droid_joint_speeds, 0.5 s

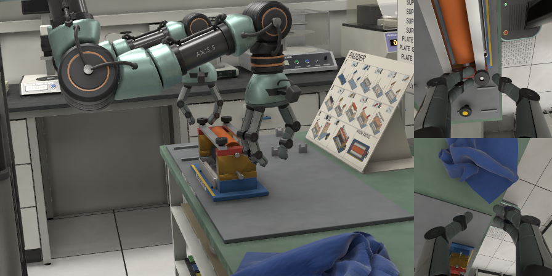R joints 2 23 107 24 -108 166, 421 -340 1016, 0 0 -100, -93 -36 0, 36, tips 0 -27 145, 12 26 147, -12 26 147. L joints -1 -2 107 -2 -106 -10, 405 229 973, 0 0 -100, -99 17 0, 32, tips 0 25 146, 12 -24 146, -12 -24 147. Torso joints 924. Base. Camera 84 -1488 1332, 19 96 -23, 98 -20 -5

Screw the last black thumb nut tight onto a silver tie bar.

[0.00, 0.00, 0.00, 0.00, 0.00, 0.00, 0.71, 0.000, 0.000, 0.000, 0.000, 0.000, 0.000, 0.000, 0.000, 0.000, -0.01, -0.02, 0.01, -0.02, 0.01, 2.12, 0.75, 0.000, 0.000, 0.000, 0.000, 0.000, 0.000, 0.000, 0.000, 0.000, 0.000, 0.000, 0.000, 0.000]
